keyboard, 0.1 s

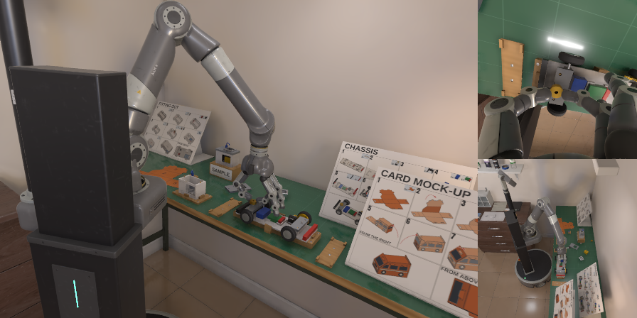R 86 472 928, 0 100 0, 91 0 -42, 16, tips 0 -22 158, 30 94 176, 0 17 160, -30 94 176. Base. Camera 539, 2 33 95, 100 -7 0

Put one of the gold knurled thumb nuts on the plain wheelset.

> e12 x14
